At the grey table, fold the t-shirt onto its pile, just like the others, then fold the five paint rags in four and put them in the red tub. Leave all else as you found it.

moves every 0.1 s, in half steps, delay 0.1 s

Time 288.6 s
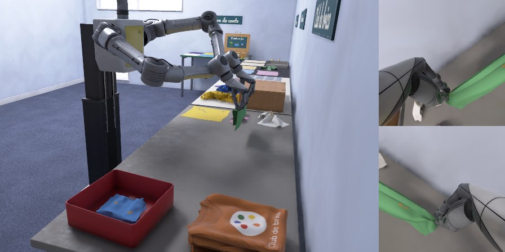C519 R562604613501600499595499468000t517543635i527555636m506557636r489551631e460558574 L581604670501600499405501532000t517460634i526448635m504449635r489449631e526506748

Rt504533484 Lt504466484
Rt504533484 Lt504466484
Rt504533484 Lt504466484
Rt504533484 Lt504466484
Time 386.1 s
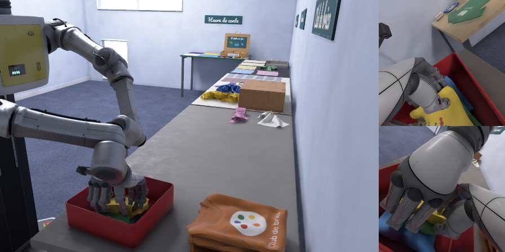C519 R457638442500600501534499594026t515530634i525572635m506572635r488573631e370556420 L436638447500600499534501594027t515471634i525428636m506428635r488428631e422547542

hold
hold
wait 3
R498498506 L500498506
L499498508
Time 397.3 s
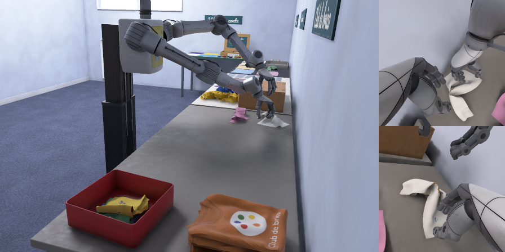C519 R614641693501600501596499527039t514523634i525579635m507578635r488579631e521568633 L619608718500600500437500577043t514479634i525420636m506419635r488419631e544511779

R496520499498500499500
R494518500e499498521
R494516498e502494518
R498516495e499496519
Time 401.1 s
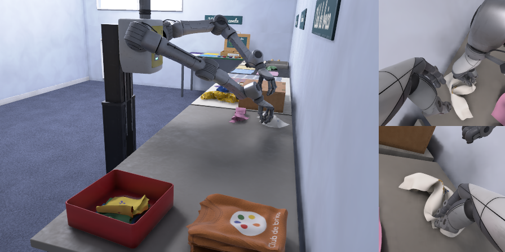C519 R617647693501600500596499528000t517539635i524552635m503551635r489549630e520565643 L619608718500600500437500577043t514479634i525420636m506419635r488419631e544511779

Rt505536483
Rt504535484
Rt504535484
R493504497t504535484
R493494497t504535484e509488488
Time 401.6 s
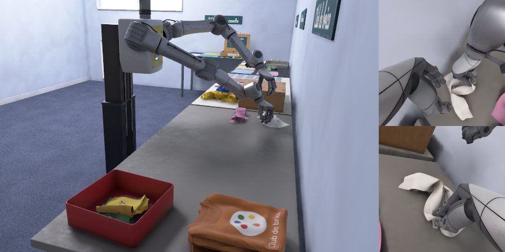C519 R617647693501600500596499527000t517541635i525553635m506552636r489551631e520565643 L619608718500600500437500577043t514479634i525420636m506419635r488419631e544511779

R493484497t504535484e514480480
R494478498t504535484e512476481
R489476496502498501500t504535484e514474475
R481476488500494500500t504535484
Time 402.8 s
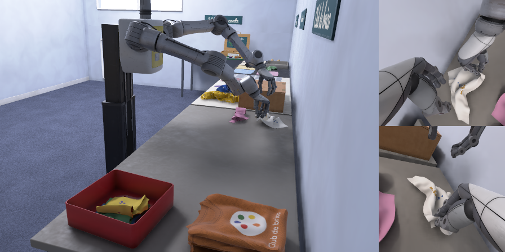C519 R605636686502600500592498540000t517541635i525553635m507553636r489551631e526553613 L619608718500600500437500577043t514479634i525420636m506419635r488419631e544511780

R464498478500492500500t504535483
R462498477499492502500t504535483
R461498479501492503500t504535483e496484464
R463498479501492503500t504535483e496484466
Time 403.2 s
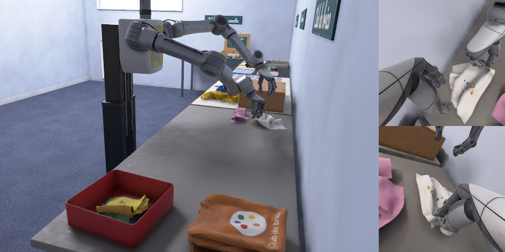C519 R598635681502600501589498545000t517541635i525553635m507553636r489551631e524552603 L619608718500600500437500577043t514479634i525420636m506419635r488419631e544511780

R465498480500492500500t504535484e495486468
R463498479500492500500t504535484e492488465
R463498479499492502500t504535483
R463498479499492502500t504535483
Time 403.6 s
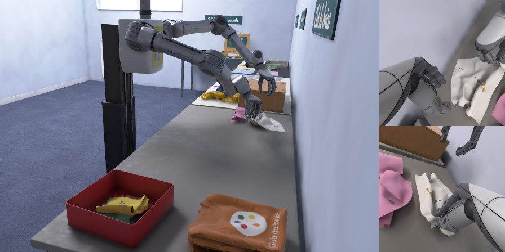C519 R591635677502600500586498550000t517541635i525553635m507553636r489551631e523550595 L619608718500600500437500577043t514479634i525420636m506419635r488419631e544511780

R470498482502492501500t504535483
R485500490502496501500t504535483
Rt504535483
R498500499t504535483
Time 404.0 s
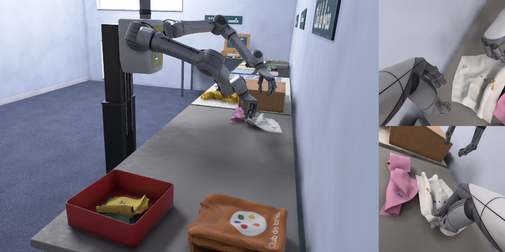C519 R587634675501600501585498553000t517541635i525553635m507553636r489551631e521550591 L619608718500600500437500577043t514479634i525420636m506419635r488419631e544511780

Rt504535483
Rt504535483
Rt504535483
Rt504535483 Lt500498500i500502500m500501500r500501500
R496504499500502500500t504535483 L504512495498490495500t501494500i500505500m500505500r500504500
R494508498500504500500t504535483 L512526492493478491500t501491500i500508500m500508500r500508500
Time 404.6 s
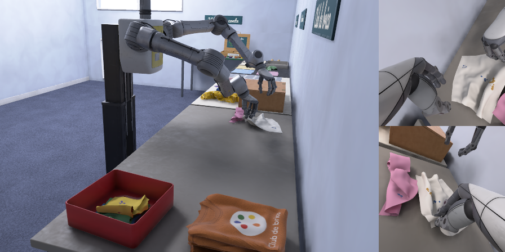C519 R587634675501600501585499553000t517541635i525553635m507553636r489551631e521550591 L619608717500600500436501577041t514478634i525421636m506420635r488419631e544512780

R493510497500504500500t504535483 L514532490492474488500t502490500i500510500m500510500r500510500
R493508497500506500500t504535483 L514532490492472486500t502490500i500508500m500510500r500510500
R493508497500506500500t504535483 L513534488494472487500t500497500i500506500m500505500r500504500
R492508499500506500500t504535483 L513534488492472486500t500498500i500504500m500504500r500504500
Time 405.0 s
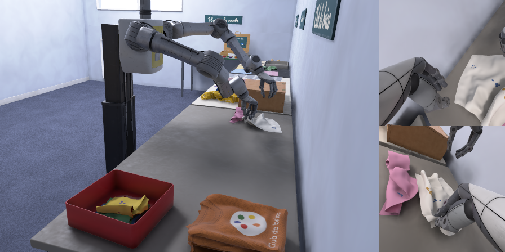C519 R586636674501600501587499549000t517541635i525553635m507553636r489551631e520552591 L623615716509599495423510562017t516466634i525432636m506432635r488431631e545519780

R493508497500506500500t504535483 L515534489492472486500t500498499i500503499m500501499r500503500
R493510497t504535483 L514534490492472486500t501488497i499507498m500504499
R492510499500504500500t504535483 L515534489492472486500t500499500i500501500m500501500
R492508499500506500500t504535483 L514534486492472486500t500498500i500502500m500501500
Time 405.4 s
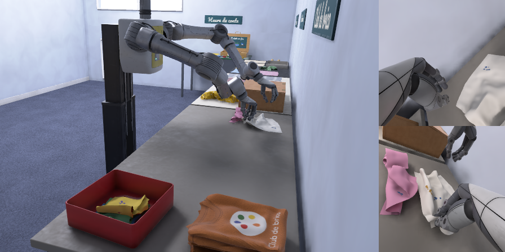C519 R585637674501600501589499546000t517541635i525553635m507553636r489551631e520554591 L627621714518598493414519547010t517462633i525437635m506435635r488434631e545527780

R493508497501506498500t504535483 L513534488492472486500t500490497i499506498m500503499
R493508497501506498500t504535483 L513534488494474487500t500502501i500498500m500500501e507550471
R493510497500506500500t504535483 L512536492497484490500m500499501e504542472
R491514496500506500500t504535483 L507538492
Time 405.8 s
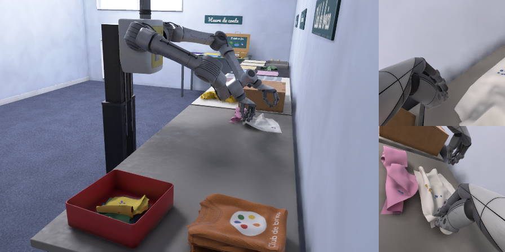C519 R584639674501600501591498543000t517541635i525553635m507553636r489551631e519557591 L631628712528596492408529527000t518456632i524441634m506437635r488434631e545537777

R491514496500508500500t504535483 L506540496499498497500
R490514498500508500500t504535483 L505538498
R490514498500508500500t504535483 L503538497t500501500
R491514496500508500500t504535483 L503538497
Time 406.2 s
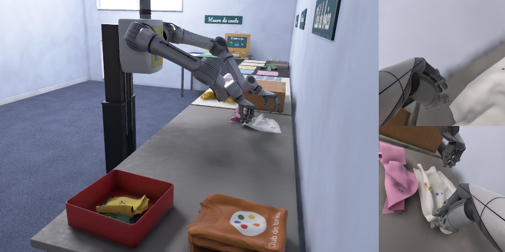C519 R583642674501600501593499538000t517541635i525553635m507553636r489551631e517560591 L633636710530595492408531525011t516463634i525436635m506436635r488434631e545546773

R493510497t504535483 L501530496
R494508498t504535483 L499522497
R496506499t504535483 L498518499
R496506499t504535483 L496518499e501512485
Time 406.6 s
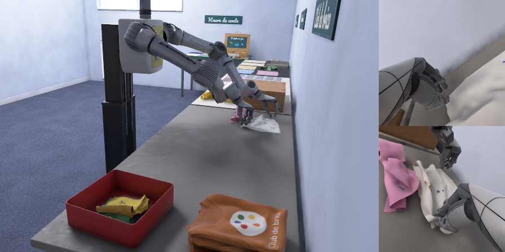C519 R582644673501600501594499534000t517541635i525553635m507553636r489551631e516562591 L634643710530595492408531525011t516463634i525436635m506436635r488434631e544553771

Rt504535483 L498516499e501510485
R496504499t504535483 L499514497e498514489
R496504499t504535483 L498510499
Rt504535483
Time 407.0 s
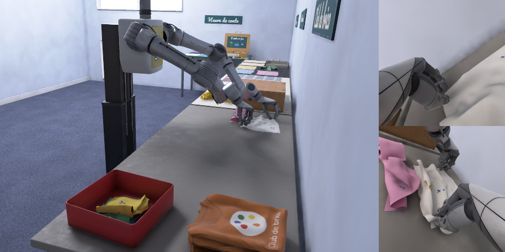C519 R581645673501600500594499534000t517541635i525553635m507553636r489551631e516563591 L634646710530595492408531525011t516463634i525436635m506436635r488434631e543556770

Rt504535483
Rt504535483
Rt504535483 Lt499503501
R498500499t504535483
Rt504534484
R496500499t502524489i497489495m500497496r500506501 L506504496
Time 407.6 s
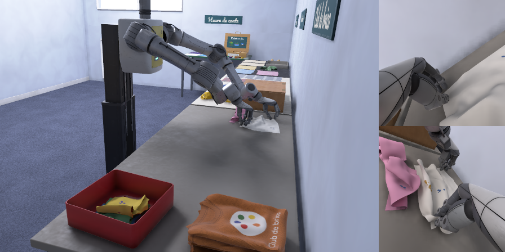C519 R581645673501600500594499534000t517541635i525553635m507553636r489551631e516563591 L634647710530595492408531525010t516462634i525436635m506436635r488434631e543556770

R494500498t499501497i500509500m500515501r500515501 L515504493t499504501
R494500498t497483499i501526501m500525499r500523500 L520504493
R494500498t496477500i500523500m499522500r500525500 L522504493
R494500498t497481501i500518499m500513499r500515499 L522506493
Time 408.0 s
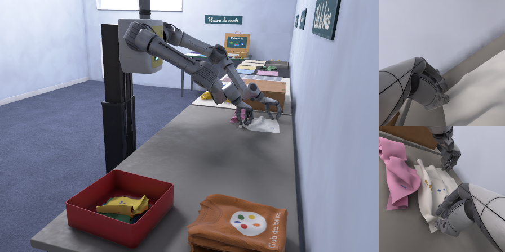C519 R580645673501600501594499534030t515528634i525574636m507575635r488575632e516563591 L638646709530595492408531525011t516463634i525436635m506436635r488434631e544558766

R494500498m500506500 L522506493
R494500498t500499500i500502500 L522506493
R494500498 L523506491
L523506491
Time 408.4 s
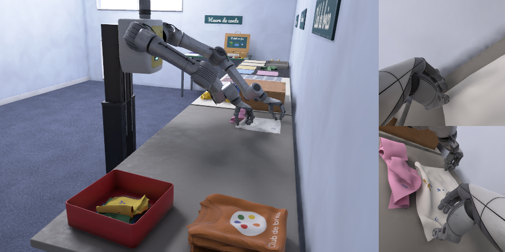C519 R579644673501600501594499534044t514520634i525581635m507581635r488581631e515563590 L643646708530595492408531525011t516463634i525436635m506436635r488434631e544560762

R496500499 L521506491
R494500498 L520506493
R494500498 L522506493
R494500498 L523506491
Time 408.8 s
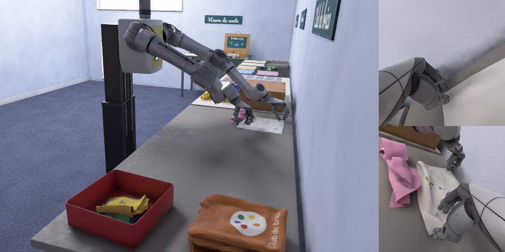C519 R579644673501600501594499534043t514521634i525580636m507581635r488581631e515563590 L648646706530595492408531525011t516463634i525436635m506436635r488434631e543564756

R494500498 L523504491t499504501
R494500498 L523502490
R494500498 L518504492
R496500499 L505506498
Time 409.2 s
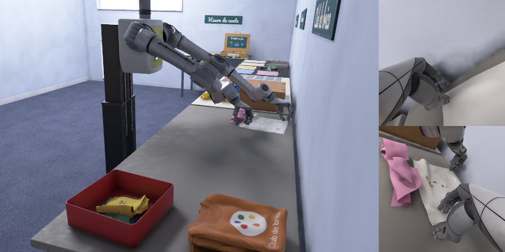C519 R578644672501600501594499534043t514521634i525580636m507581635r488581631e515563589 L654646705529595492408531525013t516465635i525436635m506436635r488434631e541571744

L493508502t500502501
hold
hold
hold
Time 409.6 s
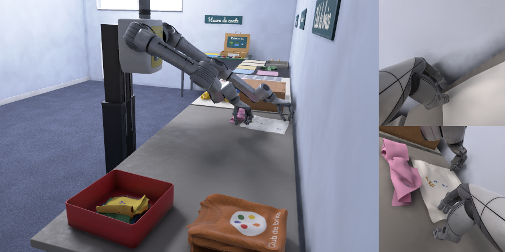C519 R577644672501600501594499534043t514521634i525580636m507581635r488581631e515563589 L655646705530595492408531525010t516462634i525436635m506436635r488434631e538575735

Lt499505501
R500502500
hold
Lt499506501
R500502500
hold
R500502500 Lt499506501
R500498500500502500500e507488503 L494500498
R498490499 L493492497t499507502
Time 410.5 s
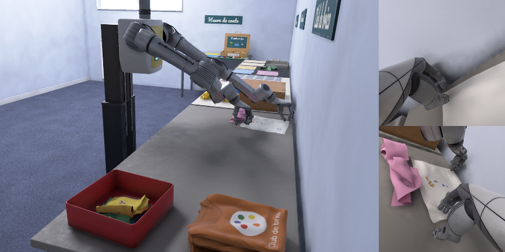C519 R578644672501600501594499534043t514521634i525580636m507581635r488581631e515563589 L655647705530595492408531525011t516463634i525436635m506436635r488434631e539575736

R498484499500504500500 L490484498
R496482499500506500500 L488480504t499504501
R495484496 L490482505t500498499
L490490503t501495499
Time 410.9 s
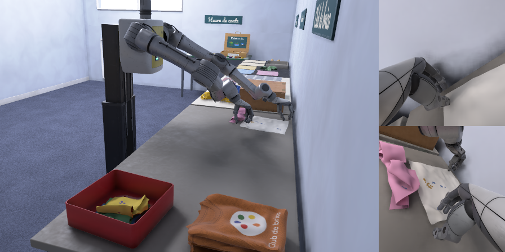C519 R578640672501600501595499531043t514521634i525580636m507581635r488581631e516560588 L654644705530595492408531524017t515469636i525436635m506436635r488434631e544566747

R498498499 Lt501495499
hold
hold
L496498500
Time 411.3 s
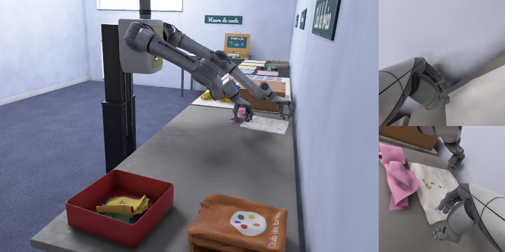C519 R578640672501600500595499531043t514521634i525580636m507581635r488581631e516560588 L654643705530595492408531525012t516464635i525436635m506436635r488434631e544565748

hold
R496500499 L494496498
hold
hold
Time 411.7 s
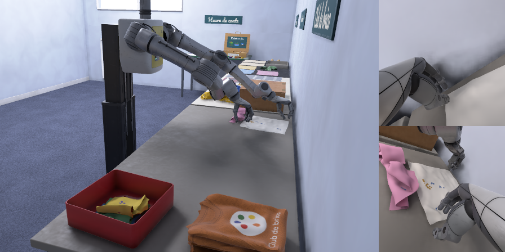C519 R577639672501600500595499531043t514521634i525580636m507581635r488581631e516560588 L654643705530595492408531525012t516464635i525436635m506436635r488434631e544565748

hold
R511494493500512500500t500499500i500501500m500501500r500501500 L484488503502502505500t500503500i500497501m500497500r500497500
R526488488500524500500 L471478508503504510500t499506500i500493501m500493500r500494500
R532484489500528500500 L466472515503504510500t499509500i500491500m500490500r500491500
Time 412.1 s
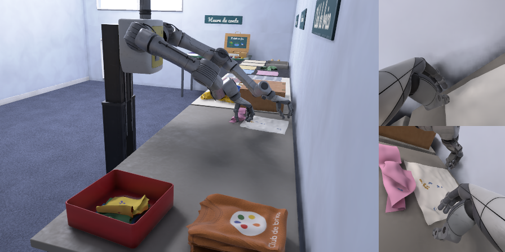C519 R580638671501600501597499523044t514520634i525581636m507581635r488582631e516560589 L651641705527596493408528526018t516466635i525432636m506432635r488431631e547556752

R530486488500528500500 L465476514504506512500t498510500i500490500m500489500r500490500
R532484489499528497500 L465476513504506512500t498511500i500489500m500490500r500490500
R531486486499528497500e514492525 L465478513504506512500m500493500
R534494485500528500500 L465488514504504512500
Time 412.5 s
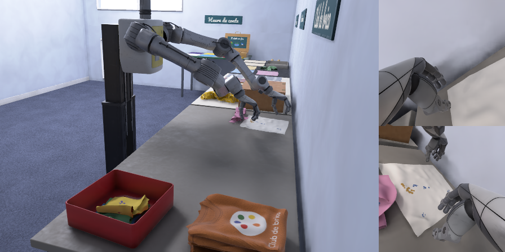C519 R588635668501600500600499502045t514520634i525581636m507582635r488582631e518560593 L644636708520598494407521530043t514479635i525419636m507419635r488419631e550542758

R535502487500526500500 L465496514504506512500
R537506488500526500500 L463502514504506512500
R537506488499528497500 L463502514506506513500
R535508487499528497500 L463502512506506513500
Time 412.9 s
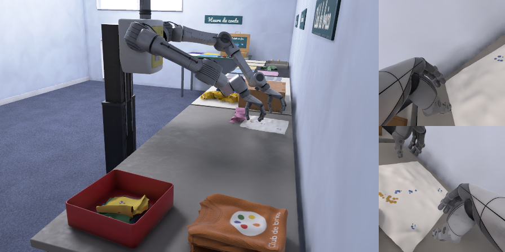C519 R596635666501600500598499482045t514520634i525581636m507582635r488582631e520561599 L636636712511599496407512535046t513480635i525418636m507418635r488418631e551534761

R534508485498528499500 L463502514506508513500
R535506486500528500500 L463502514504508512500
R533506487501524498500e513500545 L465506513504506512500
R520518493499514497500 L478516507
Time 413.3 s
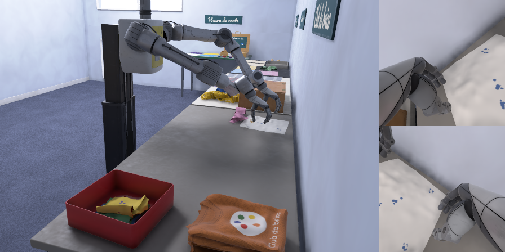C519 R603637663500600500593500464045t514520634i525581636m507582635r488582631e521563606 L629637714503600499408504539046t513480635i525418636m507418635r488418631e551530763

R506526496 L491526501
R499520497 L496522499
R496508499
R496502500
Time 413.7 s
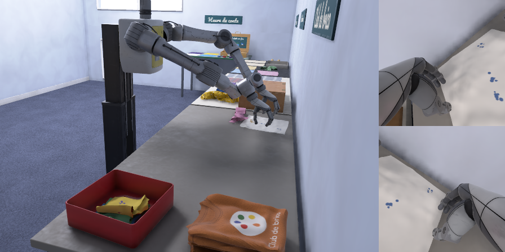C519 R605641663501600499592499461045t514520634i525581636m507582635r488582631e521565610 L628641715501600500408501540046t513480635i525418636m507418635r488418631e550532763

hold
hold
hold
L499502497
hold
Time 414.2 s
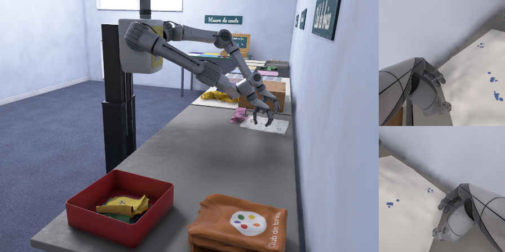C519 R605641663501600499592499461045t514520634i525581636m507582635r488582631e521565611 L628641715501600500408501540046t513480635i525418636m507418635r488418631e550532763

L499502497
L499500497
hold
hold
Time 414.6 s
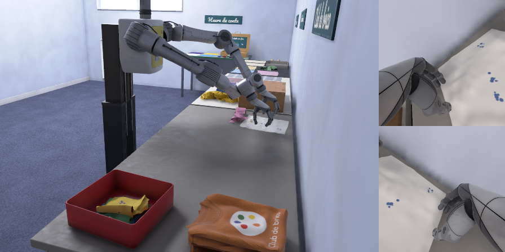C519 R605641663501600499592499461045t514520634i525581636m507582635r488582631e521565611 L628641715501600500408501540046t513480635i525418636m507418635r488418631e550533762

R498508499 L496506499
R498514499 L496514499
R498518499 L497518501
R498518499 L497518501
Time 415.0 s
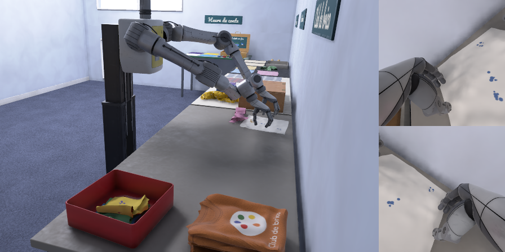C519 R605643663501600499592499461045t514520634i525581636m507582635r488582631e520566612 L628643715501600500408501540046t513480635i525418636m507418635r488418631e550535762

R498518499 L496518499
R498518499 L496516499
R498518499 L496518500
R497516501 L496518500
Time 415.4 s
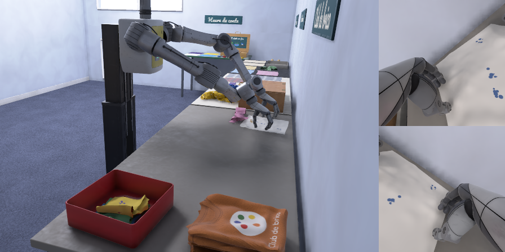C519 R605646663501600499592499461045t514520634i525581636m507582635r488582631e520568613 L628646715501600500408501540046t513480635i525418636m507418635r488418631e550538762

R498510499 L498510499
hold
Lt500500499
Lt500499499
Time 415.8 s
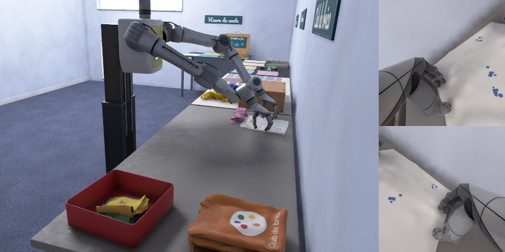C519 R605647663501600499592499461045t514520634i525581636m507582635r488582631e519569615 L628647715501600500408501540046t513481634i525418636m507418635r488418631e550540762

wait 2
Rt500501501i500498500m500498500r500499500 Li500502500m500502500r500501500
Rt501504500i500495500m500495500r500496500 Lt501495501i500506500m500505500r500505500
Rt501505500i500495500 L499506497
Rt501505500i500495500m500495500r500496500 Li500506500m500505500r500504500
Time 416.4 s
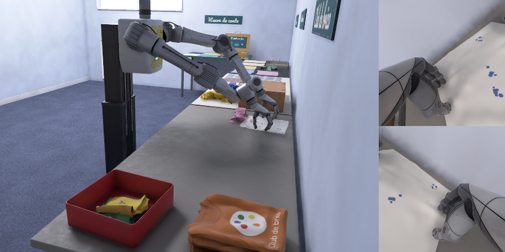C519 R605647663501600499592499461042t514521634i525579636m507579635r488580631e520569615 L628648715501600500408501540043t514480634i525421636m507421635r488420631e550540762

R499506497t501504500i500495500m500495500r500496500 Lt501494500i500506500m500505500r500504500
Rt501504500i500495500m500495500r500496500 Lt501494500i500506500m500505500r500504500
Rt501504500i500494500m500495500r500496500 Lt501493500i500506500m500505500r500504500
Rt501505500i500494500m500495500r500496500 Lt501493500i500506500m500505500r500504500
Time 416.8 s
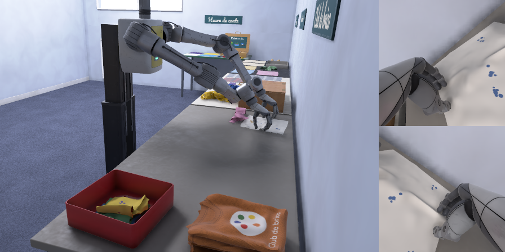C519 R605647663501600500592499461031t514525634i525572636m507572635r488574631e520569615 L628647715501600500408501540031t514476635i525429636m506428635r488427631e550540761

Ri500494500m500495500r500496500 Lt501493500i500506500m500505500r500504500
Rt501505500i500494500m500495500r500496500 Lt501493500i500506500m500505500r500504500
Rt501505500i500494500m500495500r500496500 L496508499t501493500i500506500m500505500r500504500
Rt501505500i500494500m500495500r500496500 Lt501493500i500507500m500505500r500504500
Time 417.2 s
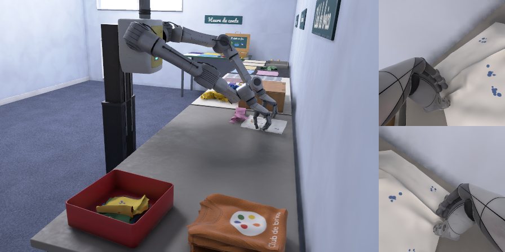C519 R605647663501600500592499461021t515528634i525565636m507567635r489570631e520569615 L628647715501600500408501540019t515470635i525436636m506434635r488431631e550540761

Rt501505500i500494500m500495500r500496500 Lt501493499i500507499m500505500r500504500
Rt501505500i500494500m500495500r500496500 Lt501492499i500507499m500505500r500504500
R499506497500502500500t501505500i500494500m500495500r500496500 Li500506499m500505500r500504500
Rt501505500i500494499m500495500r500496500 Lt501495500i500505499m500505500r500504500
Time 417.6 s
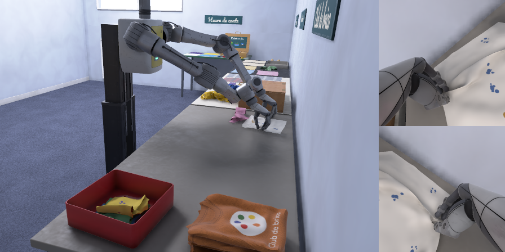C519 R606647663501600499592499461009t516533634i525557636m507560635r489565631e520569615 L628647715501600500408501540005t516463634i525444635m506440636r488436631e550540761

Rt501505500m500495500r500496500 Lt500499500m500506500r500504500
Rt501506500m500495500r500496500 Lm500506499r500505500
Rt501507500m500495500r500496500 Lt501492498i498503499m500502499r500506500
Rt501509498i498495498m500498499r500494500 Lt502479493i497509496m499504497r500507500
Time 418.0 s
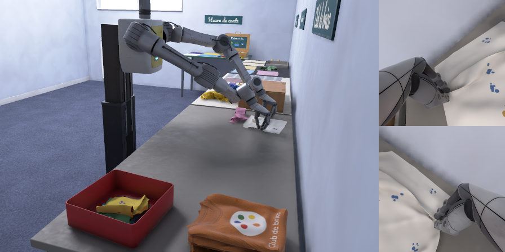C519 R606647663501600500592499460001t516536635i526553635m507554636r489560631e520569615 L628647715501600500408501540000t516462635i526447635m507446636r488442631e550540761

Rt503522492i496489495m499494496r500493500 Lt504468487i495516493m499507496
Rt504533485i495483492m499490494 Lt504466484i495518491m499508495
Rt505536483i495481490m499489494 Lt504468485
Rt504534484i495480490 Lt504467485m500508496
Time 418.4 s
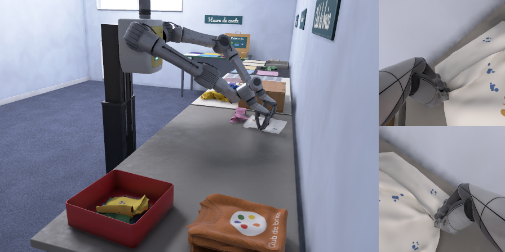C519 R606647663501600499592499460000t517541634i524553635m507552635r489552631e520569615 L628648715501600500408501540000t517458634i525447635m505447634r488448631e550541761

Rt504533485m498490495 Lt504468485i495519491
R499506497t503530486i495484492 L498506499t504469485
Rt503529486i495484492 Lt504469485
Rt503526487 L499506497t504469485
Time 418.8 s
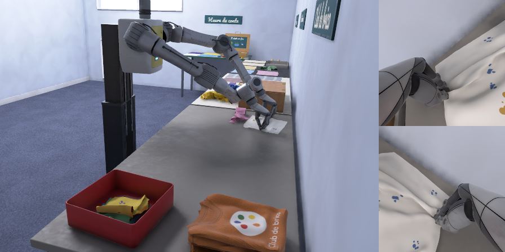C519 R606647663501600499592499460000t518547633i526552635m505546633r489551631e520569615 L628648715501600499408501540000t517457634i525446636m506447635r488448631e549541761

Rt503526487 Lt504469485
R500508496t503526487 Lt504469485
Rt503526487 L498506499t504469485
Rt503526487 Lt504469485
